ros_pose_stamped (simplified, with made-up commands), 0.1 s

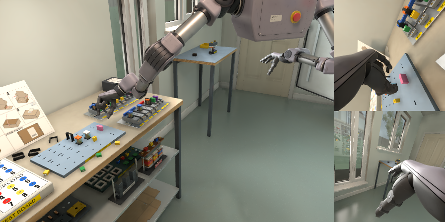R 316 -239 211, 45 39 -81, 89 -17 41, 96, tips 15 -12 123, 26 105 124, 5 106 125, -16 106 122, -40 102 103. L 189 756 94, -39 42 -82, -60 -79 -11, 30, tips 15 -15 125, 23 -77 126, 5 -44 75, -11 -40 66, -27 -38 59. Base. Camera -992 694 655, 88 -20 -44, -24 -97 -3
right_pose: {position: {x: 0.3159, y: -0.2387, z: 0.2109}, orientation: {x: 0.698, y: 0.645, z: 0.310, w: 0.010}}
right_gripper: {position: 0.0960}
right_thumb: {thumb_x: 0.0150, thumb_y: -0.0121, thumb_z: 0.1231}
right_index: {index_x: 0.0259, index_y: 0.1055, index_z: 0.1244}
right_middle: {middle_x: 0.0050, middle_y: 0.1064, middle_z: 0.1253}
right_ring: {ring_x: -0.0161, ring_y: 0.1062, ring_z: 0.1217}
right_little: {little_x: -0.0397, little_y: 0.1020, little_z: 0.1032}
left_pose: {position: {x: 0.1887, y: 0.7559, z: 0.0944}, orientation: {x: -0.910, y: 0.287, z: 0.263, w: 0.146}}
left_gripper: {position: 0.0301}
left_thumb: {thumb_x: 0.0146, thumb_y: -0.0154, thumb_z: 0.1248}
left_index: {index_x: 0.0232, index_y: -0.0774, index_z: 0.1256}
left_middle: {middle_x: 0.0050, middle_y: -0.0436, middle_z: 0.0746}
left_ring: {ring_x: -0.0113, ring_y: -0.0401, ring_z: 0.0665}
left_little: {little_x: -0.0271, little_y: -0.0380, little_z: 0.0590}
base: {forward: 0.0000, left: 0.0000, turn_left: 0.000}

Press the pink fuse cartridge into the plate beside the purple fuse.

right_pose: {position: {x: 0.3159, y: -0.2395, z: 0.2108}, orientation: {x: 0.698, y: 0.645, z: 0.310, w: 0.011}}
right_index: {index_x: 0.0259, index_y: 0.1054, index_z: 0.1244}
right_ring: {ring_x: -0.0161, ring_y: 0.1062, ring_z: 0.1218}
left_pose: {position: {x: 0.1728, y: 0.7777, z: 0.0754}, orientation: {x: -0.910, y: 0.287, z: 0.263, w: 0.145}}
left_gripper: {position: 0.0300}
left_thumb: {thumb_x: 0.0147, thumb_y: -0.0160, thumb_z: 0.1251}
left_index: {index_x: 0.0235, index_y: -0.0776, index_z: 0.1256}
left_middle: {middle_x: 0.0050, middle_y: -0.0437, middle_z: 0.0750}
left_ring: {ring_x: -0.0113, ring_y: -0.0399, ring_z: 0.0661}
left_little: {little_x: -0.0272, little_y: -0.0380, little_z: 0.0591}
base: {forward: -0.0001, left: 0.0000, turn_left: 0.000}
